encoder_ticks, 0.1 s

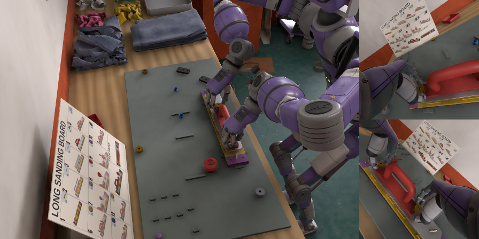R joints 135 37 -123 135 41 -63 96, 428 -51 68, 0 0 -100, 95 32 0, 23, tips 15 27 124, 23 66 125, 6 65 125, -10 41 66. L joints 128 43 -116 137 46 -89 119, 428 132 68, 0 0 -100, -95 -32 0, 22, tips 15 -28 124, 24 -65 126, 6 -65 125, -10 -41 66. Torso joints 392. Base. Camera 695 856 915, -9 -71 -70, -98 19 -7
3579,2464,651,3581,2511,1332,3145,23,15,27,124,23,66,125,6,65,125,-10,41,66,3505,2535,724,3610,2571,1040,3407,22,15,-28,124,24,-65,126,6,-65,125,-10,-41,66,392,0,0,2048

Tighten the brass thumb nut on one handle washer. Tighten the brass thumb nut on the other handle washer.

3577,2467,653,3581,2510,1332,3151,19,15,26,124,23,61,125,6,60,125,-10,41,66,3506,2538,724,3610,2568,1045,3399,5,15,-31,124,24,-60,126,6,-60,125,-10,-41,66,392,0,0,2048
